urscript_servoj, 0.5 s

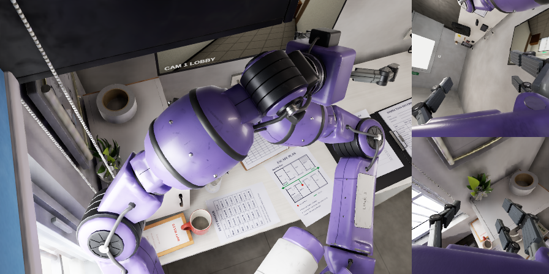R joints 116 58 -51 105 -75 67 36, 529 110 605, 24 69 -68, 74 -58 -34, 92. L joints 155 43 -66 71 -57 61 -143, 448 -250 902, 28 -84 -45, 78 48 -41, 128. Torso joints 484. Camera 152 141 1409, 40 -17 -90, -31 -95 4
servoj([2.0171, 1.0071, -0.8911, 1.8240, -1.3112, 1.1673, 0.6356]) # right
rq_move(72) # right
servoj([2.7104, 0.7571, -1.1454, 1.2383, -0.9966, 1.0581, -2.5018]) # left
rq_move(0) # left
set_torso([0.484])

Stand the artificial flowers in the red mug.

servoj([2.2179, 0.7358, -1.0690, 1.6003, -1.4531, 1.2926, 0.8938]) # right
servoj([2.7090, 0.7557, -1.1453, 1.2374, -0.9968, 1.0561, -2.5022]) # left
